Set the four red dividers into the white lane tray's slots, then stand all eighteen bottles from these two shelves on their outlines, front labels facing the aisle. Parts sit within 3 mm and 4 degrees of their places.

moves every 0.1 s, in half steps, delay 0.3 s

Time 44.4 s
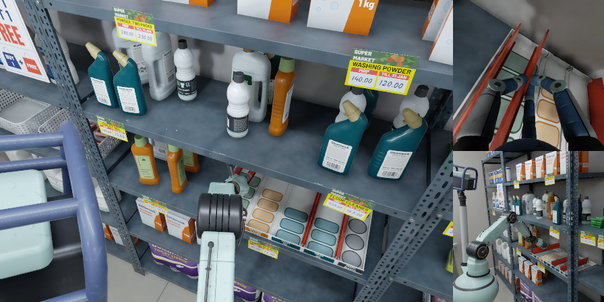C543 R515743470534556576591500459001t500490647i506505646m494506646e493648360

R544500481
R542500480
R545498479
R545500479
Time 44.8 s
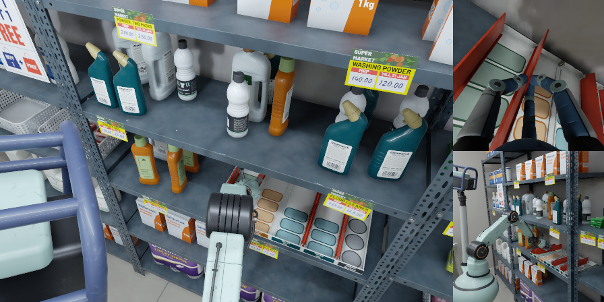C543 R526744466534556576591500459001t500490647i506505646m494506646e498646358

R544500481
R542502480
R542500480
R544500481
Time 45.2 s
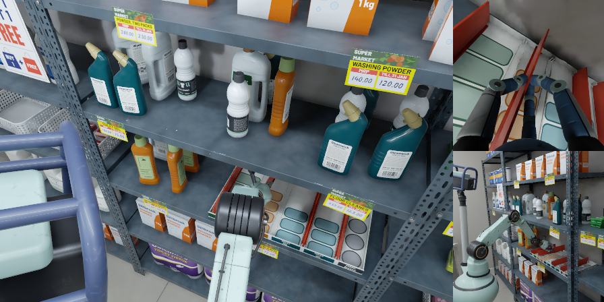C543 R535744461534556576591500459001t500490647i506505646m494506647e504644356

R542500480
R540500482
R536498484
R525500489
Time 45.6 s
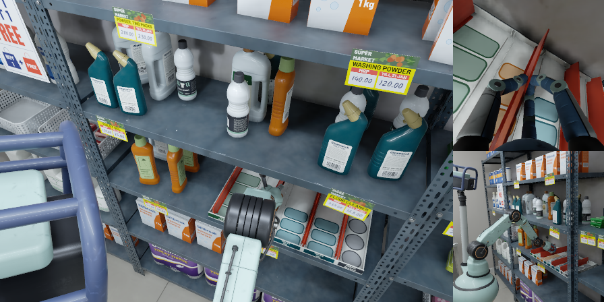C543 R545744457534556575591500459001t500490647i506505646m494506647e509643354

R513500495
hold
hold
hold
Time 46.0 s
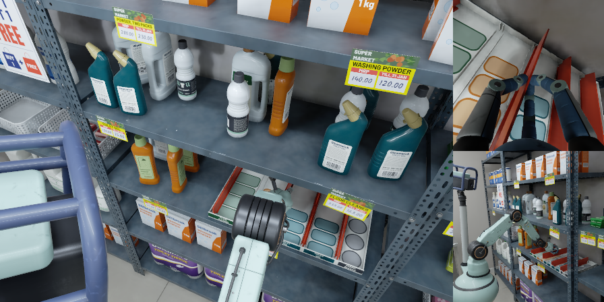C543 R553744453534556575591500459001t500490647i506505646m494506647e513643353

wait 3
R502500498502496502500t499514492m510492493
R502502498503494506500
R502504498505494509500
R502506498505492509500
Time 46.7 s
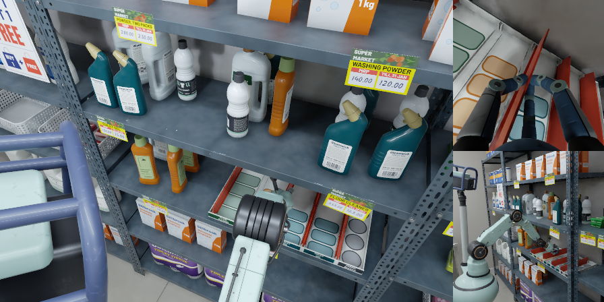C543 R553744453534557575591500459001t500490647i506505646m494506647e514643353

R502508498
R500512498502498502500
R500518500
R500522500
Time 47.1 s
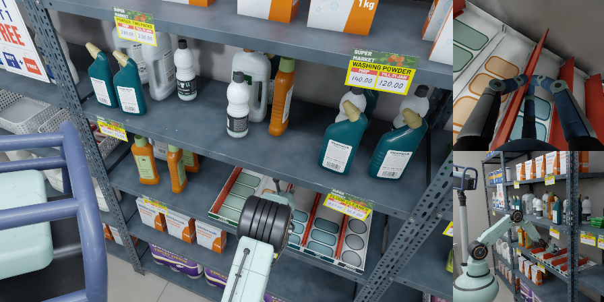C543 R553745453527556579593506464001t500491647i506505646m494506647e516643352

R500520500
R498518498
R498512496t499513493m508492494
hold
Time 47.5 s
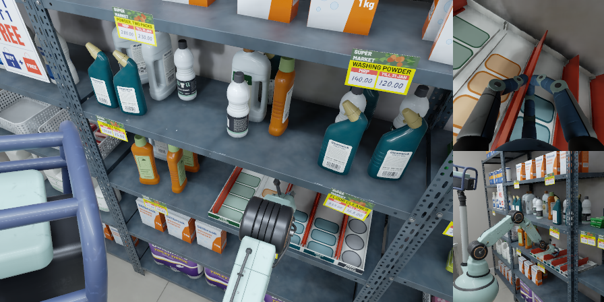C543 R553748453526555579593508465001t500491647i506505646m494506647e517646353

hold
hold
hold
hold
R498500498496498502500
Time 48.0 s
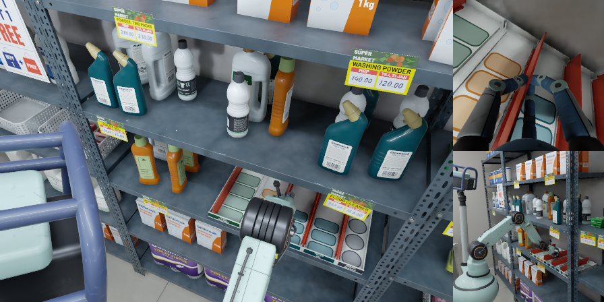C543 R553750453526555580593508465001t500491647i507505646m495506646e518647354

R498488496
R498480496
R498476496498500502500
R498484498
R500494500500500500500
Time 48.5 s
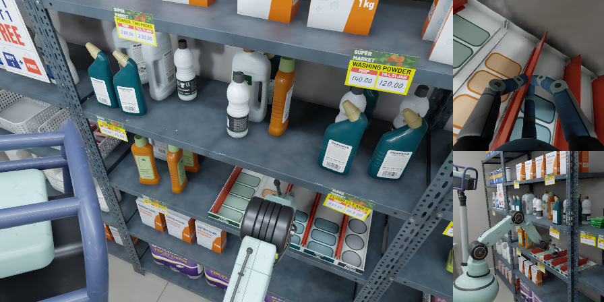C543 R553748453525556579593508465001t500491647i506506646m494506646e518646353

hold
Rt499514492i489491492
hold
hold
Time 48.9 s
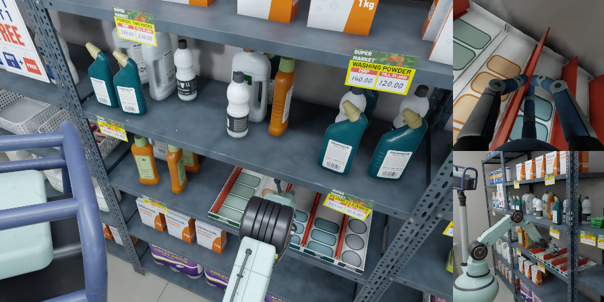C543 R553746452524557579593508465001t500491647i506506646m494506646e517644352

hold
R500504500
R500508500500502498500
R500514500
R498518500
R498522498
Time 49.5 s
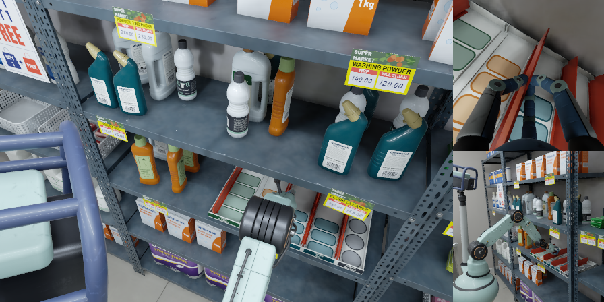C543 R553746453524557579593508465001t500491647i506506646m494506646e517644352

R498520498
R498514496500500500500
hold
hold
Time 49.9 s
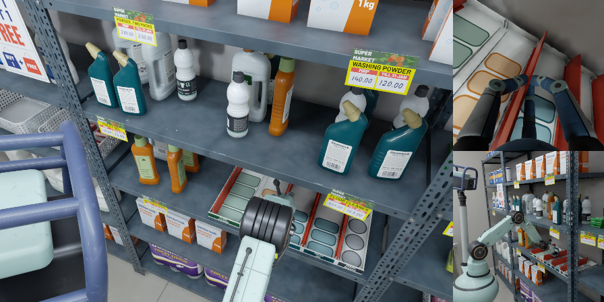C543 R553749453526556579593507464001t500491647i506506646m494506646e517647354

hold
Rt499507496i494495496m505496497
Rt500500501i499500500m501500500
Rt500498500i502501500m498501500
Rt500496500i504502500m496502500
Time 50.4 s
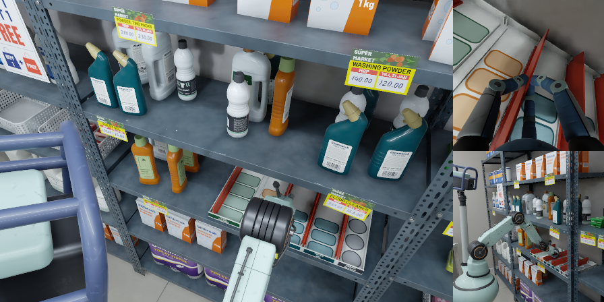C543 R553751453526556579593507464001t500491647i506506646m494506646e518648354

Rt500490499i509504500m491504500
Ri509503500m491503500
Rt500494500
hold
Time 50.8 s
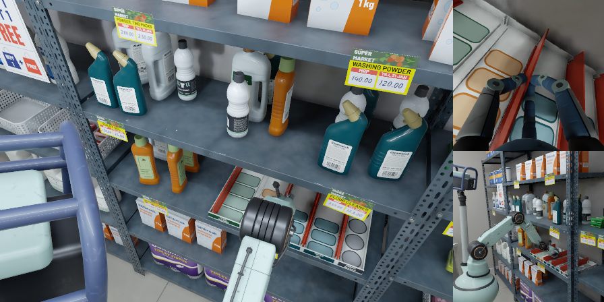C543 R553751452526556579593507464008t500487647i508507646m491508647e518648354

Rm498500500
hold
R498492496500502498500
R497476490499504494500
R494462485497506492500
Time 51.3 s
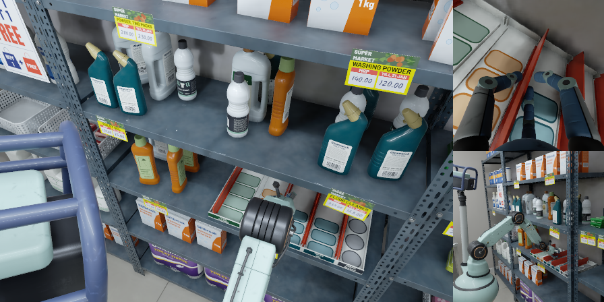C543 R553751452526556579593507464023t500480647i516510646m483511647e518648354

R488454483495508491500
R473458485497506494500
R457468491
R439482507
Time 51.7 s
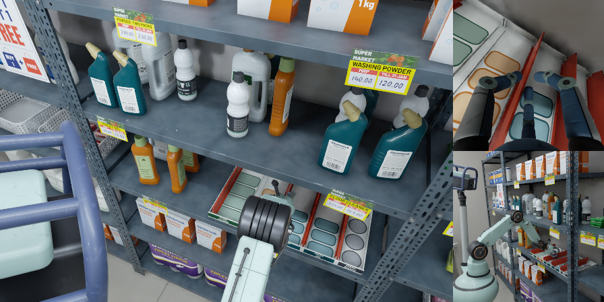C543 R552746451530556577592504462024t500480647i517510646m483510647e515643352

R425494526
R415500539
R409502544
R406502546
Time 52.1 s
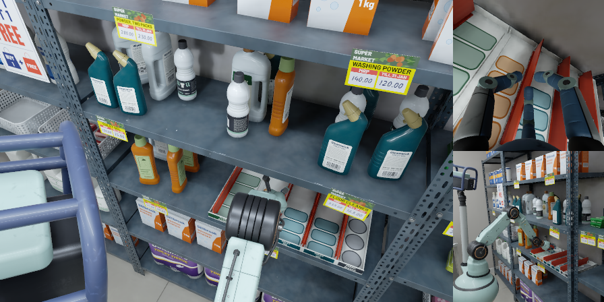C543 R543739449533556576591501460024t500480647i517510646m483510647e508637350

R404500546
R405500544
R407500544500500500500
R417502541
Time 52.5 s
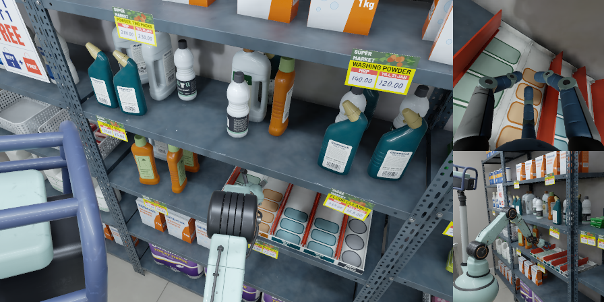C543 R524739459533556576591501460024t500480647i517510646m483510647e498640354

R438504537
R464510534500500500500
R490514533
R505510525
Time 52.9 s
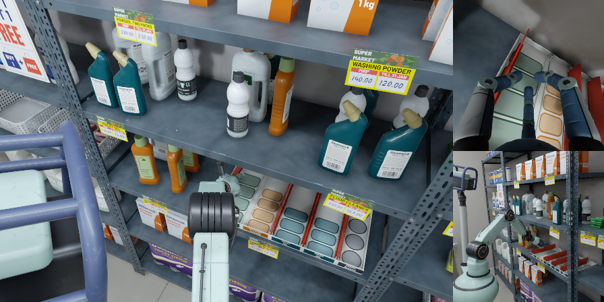C543 R504739468533556576591500459024t500480647i517510646m483510647e487645358

R505506511
hold
R500500500
hold
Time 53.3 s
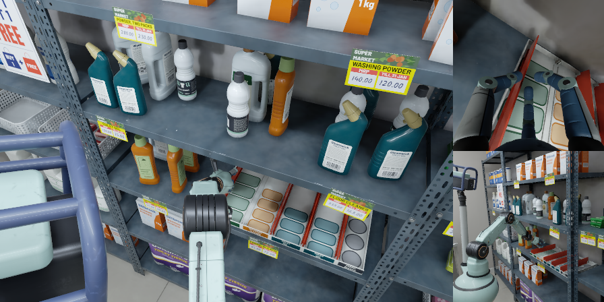C543 R500742475534556576591500459024t500480647i517510646m483510647e484651362

hold
hold
hold
R502514504
R505526509
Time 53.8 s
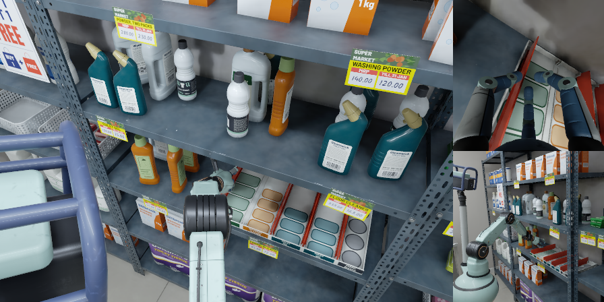C543 R500742476533556576591500459024t500480647i517510646m483510647e484652362

R505530509
R502526502
R500524500
R500520500
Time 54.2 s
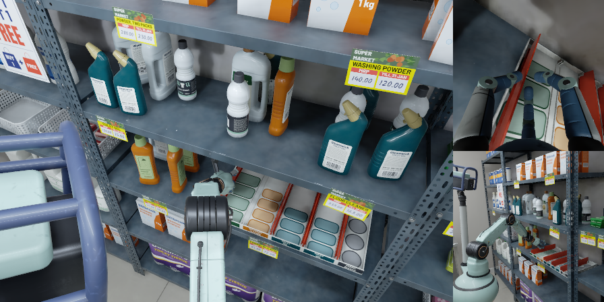C543 R501745477534556576591500459024t500480647i517510646m483510647e485654363

R500514500
hold
hold
hold
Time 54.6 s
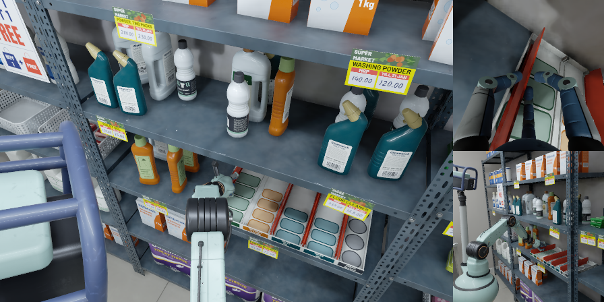C543 R501751477533556576591500459024t500480647i517510646m483510647e485658365

Rt500506500i497498501m505497500
hold
Rt500506500i496497500
Rt500506500i495497500m505497500
Rt500506500i495497500m505497500
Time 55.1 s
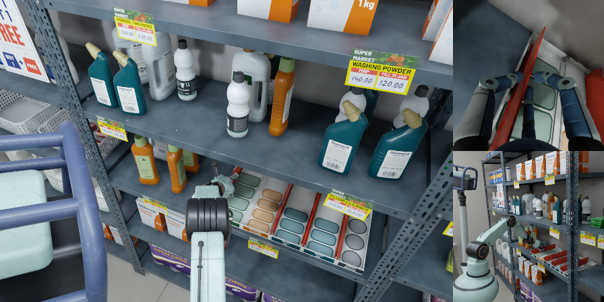C543 R501751477533556576591500459020t500482647i516510647m485509647e485658365

Rt500506500i495497500m505497500
Rt500501499i495496499m505497499
Ri494496499m501499499
Ri494496499
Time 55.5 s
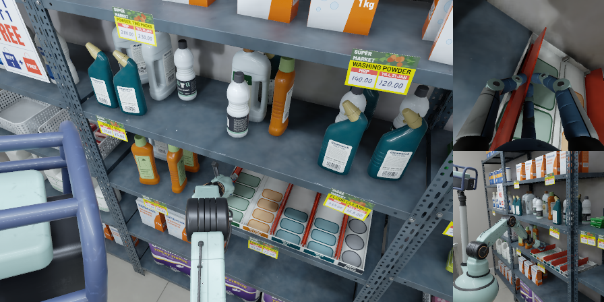C543 R501751477533556576591500459008t500489648i511507647m490506647e485658365

Rt500508497i496497497m505496497
Rt500512495i491494493m511493494
Rt500515493i487491490m515491491
hold
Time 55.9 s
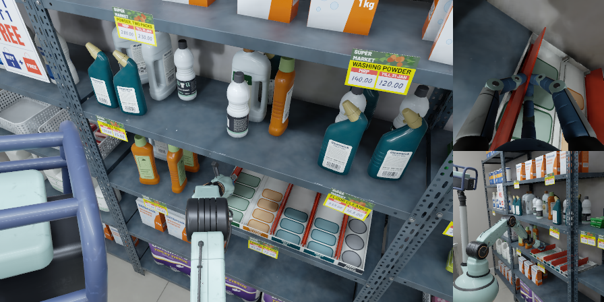C543 R501751477533556576591500459005t500487647i507505648m492505647e485658365

hold
Rm512491492
hold
R500492500
R500480500
R500470500
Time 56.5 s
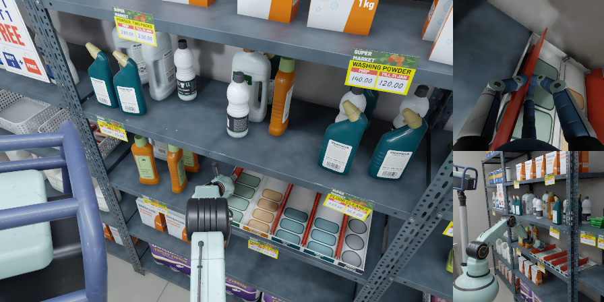C543 R501751477533556576591500459001t500490647i506505646m494505646e485658365

R502466498
R511472493
R525486489
R536498484
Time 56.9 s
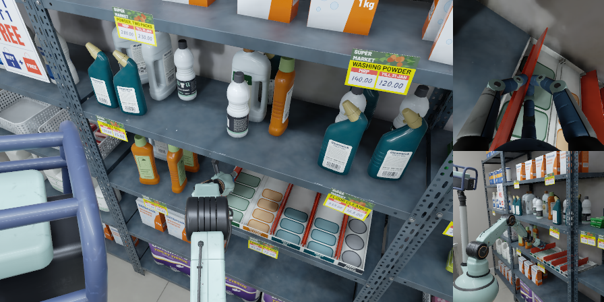C543 R501746477533556576591500459001t500490647i506505646m494505646e485656364

R540500482
R542500480
R542500480
R544500481
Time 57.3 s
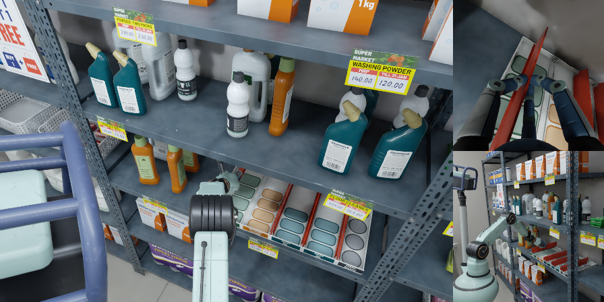C543 R507743474533556576591500460001t500490647i506505646m494505646e487652362

R542502480
R542500480
R540498482i489491492
R538500482
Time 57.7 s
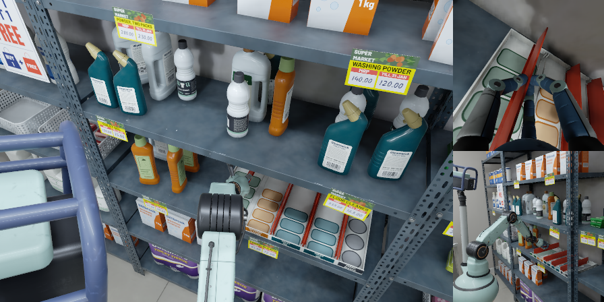C543 R516743470533556576591500459001t500490647i506505646m494505646e492649360

R534502484
R525500489
R513498495
Ri488491492
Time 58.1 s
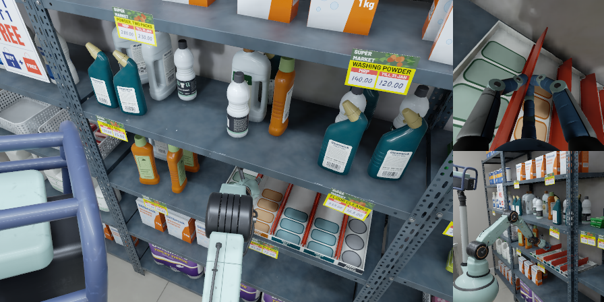C543 R525744466533556576591500459001t500490647i506505646m494505646e497646359

R500500500
hold
hold
hold
hold
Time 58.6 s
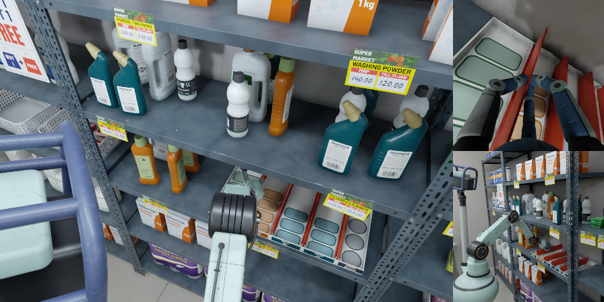C543 R527744465533556576591500459001t500490647i506505646m494505646e499646358

R500506500502498502500
R502516500502496502500
R502522500502496502500
R500524500
R498524498
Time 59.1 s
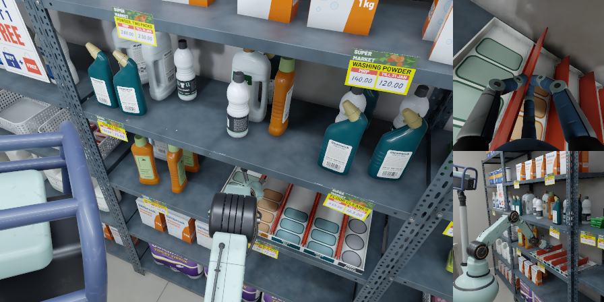C543 R527745465532556576592501460001t500490647i506505646m494505646e500646358

R498520500
R500514500
hold
hold
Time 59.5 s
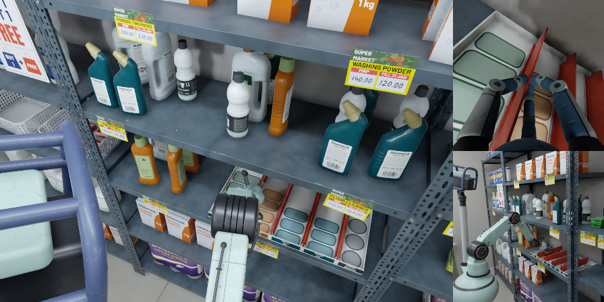C543 R527750465531556577592502462001t500490647i506505646m494505646e501649360

Rt500510496i491493494m510493494
Rt500503498i497498498m503498498
Rt500499500i501501500m499501500
Rt500497500i503501500m497501500
Rt500495500i504502500m496502500
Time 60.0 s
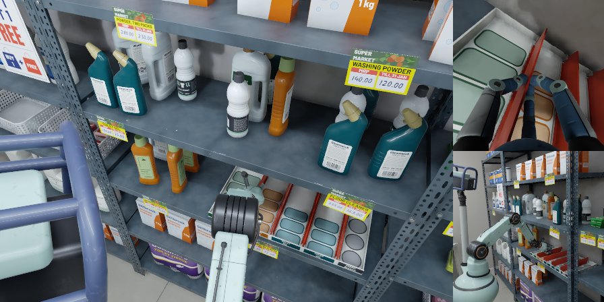C543 R527751465531556577592502462001t500490647i506505646m494505646e501651360

Rt500490499i509504500m489505500
Rt500493499i509504500m490504500
Ri507502500m493502500
Ri503501500
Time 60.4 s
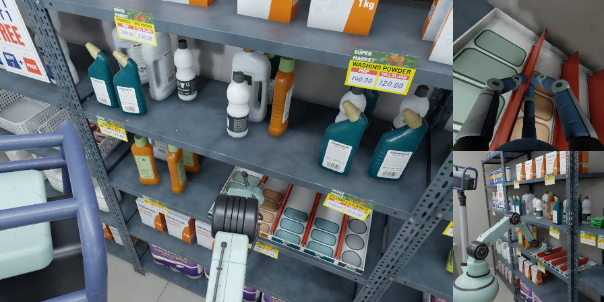C543 R527751465531556577592502462006t500487647i508507647m492507646e501651360

hold
R500498500
R498486496
R497474492
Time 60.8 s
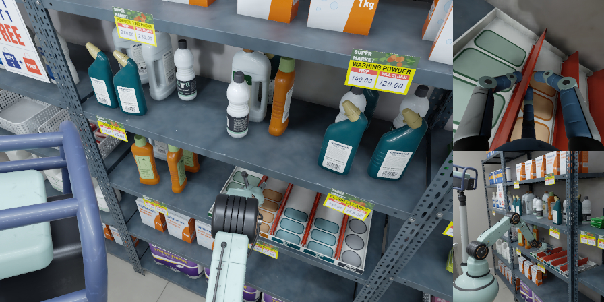C543 R527751465531556577592502462024t500480646i517510647m483510646e501651360

R493470487
R492470483
R489470475
R487472470
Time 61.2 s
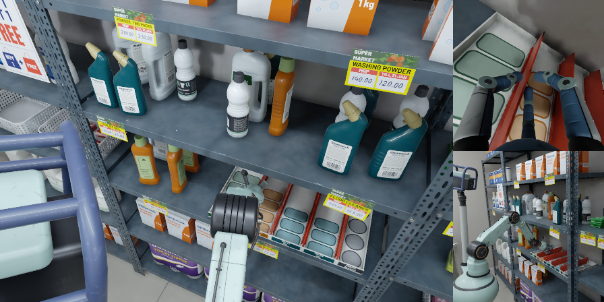C543 R527747463531556577592502462024t500480646i517510647m483510646e500648359

R487476472
R490482477
R495490487
hold
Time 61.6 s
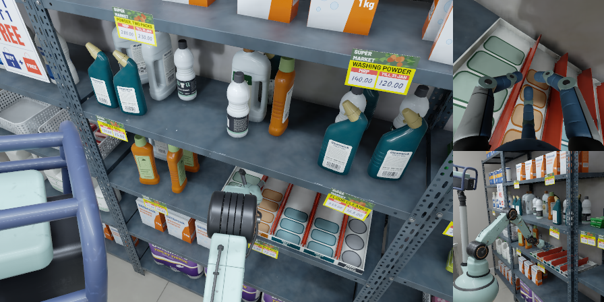C543 R524741458531556577592502462024t500480646i517510647m483510646e499641355

hold
hold
hold
R488498481t500488500i511506500m489506500
R474496459t500476500i522512500m479512500
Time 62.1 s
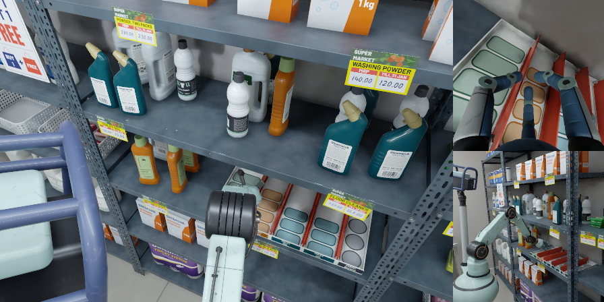C543 R523739456531556577592502462024t500480646i517510647m483510646e498637352

R462494442500500498500t500466500i530517500m470517500
R453494432502500498500t500463500i534520500m466520500
R449494434506500497500t500469500i529517500m471517500
R450496444508500497500
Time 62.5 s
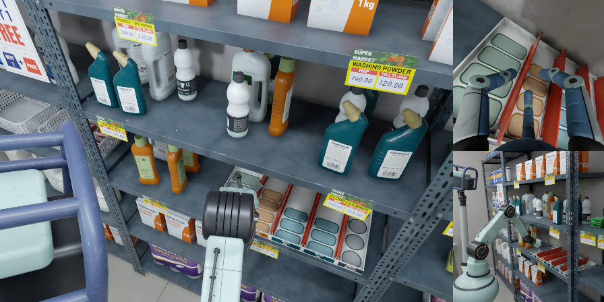C543 R519738450531555577592502462054t500464647i530517647m470517647e497635351

R448496460511500495500
R440496475513500495500
R423496488515500494500
R410494498517498492500
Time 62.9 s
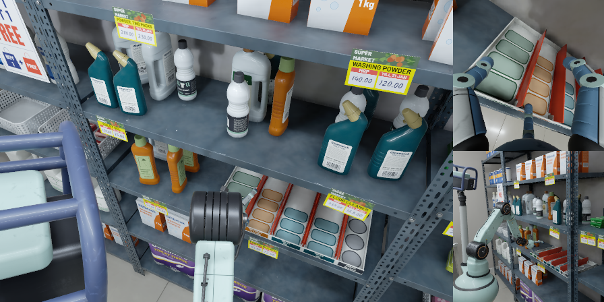C543 R508737436532551580593502462127t500428647i562536647m438536647e491629346

R403494505519498492500
R400494511519500492500
R400494513519500492500
R400494513519498494500
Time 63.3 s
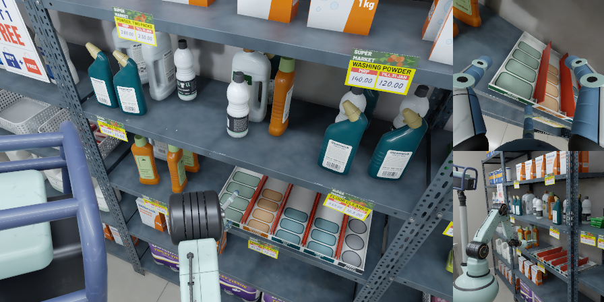C543 R490735435533539586593502463130t500427647i563537647m437536647e480631347

R400494515519498494500
R400494515519498492500
R402494515517498492500
R402494515519498494500
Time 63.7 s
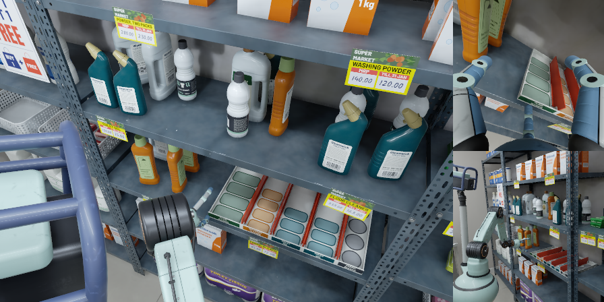C543 R468733438534524591593503464130t500427647i563537647m437536647e465638350

R406494514519498494500
R412496513517496494500
R430496510513498495500
R455498507508498497500
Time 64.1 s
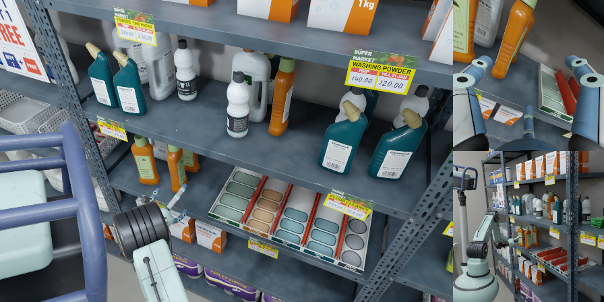C543 R446732441535510593594503465130t500427647i563537647m437536647e450648351

R477500504504498498500
hold
hold
hold
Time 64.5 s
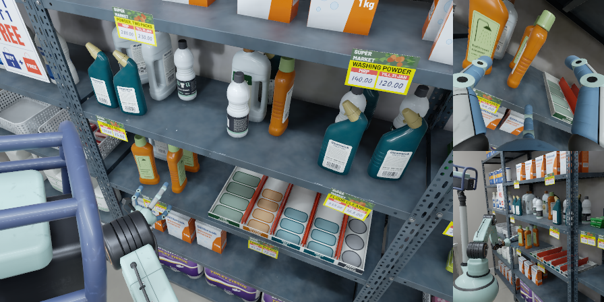C543 R433731444534501594594502466130t500427647i563537647m437536647e441656350

B499502500
B498507500
R498500500 B495514500
B492520500
